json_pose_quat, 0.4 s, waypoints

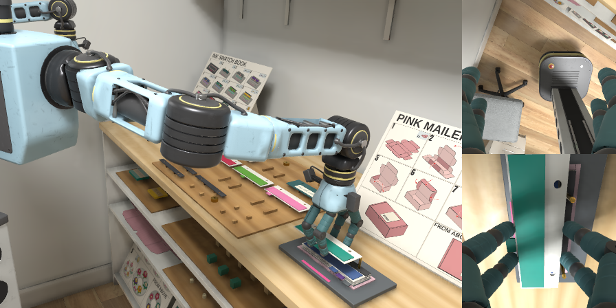R 251 -659 68, 0 1 -100, 87 -50 -1, 45, tips 19 -30 131, 19 30 131, -19 30 131, -19 -31 131. L 416 222 237, 0 0 -100, 0 -100 0, 112, tips 19 66 131, 19 -66 131, -19 -66 131, -19 66 131. Base. Camera -509 -827 538, 83 43 -36, 48 -88 4
{"right": {"position": [0.251, -0.659, 0.068], "rotation": [0.004, -0.865, -0.502, 0.001], "gripper": 0.045, "thumb": [0.019, -0.030, 0.131], "index": [0.019, 0.030, 0.131], "middle": [-0.019, 0.030, 0.131], "ring": [-0.019, -0.031, 0.131]}, "left": {"position": [0.416, 0.222, 0.237], "rotation": [0.000, -1.000, 0.000, 0.001], "gripper": 0.112, "thumb": [0.019, 0.066, 0.131], "index": [0.019, -0.066, 0.131], "middle": [-0.019, -0.066, 0.131], "ring": [-0.019, 0.066, 0.131]}, "base": [0.000, 0.000, 0.000]}

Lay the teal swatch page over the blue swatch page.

{"right": {"position": [0.255, -0.672, 0.067], "rotation": [0.002, -0.865, -0.502, 0.003], "gripper": 0.030, "thumb": [0.019, -0.028, 0.130], "index": [0.019, 0.026, 0.130], "middle": [-0.019, 0.026, 0.130], "ring": [-0.019, -0.026, 0.130]}, "left": {"position": [0.416, 0.223, 0.237]}}
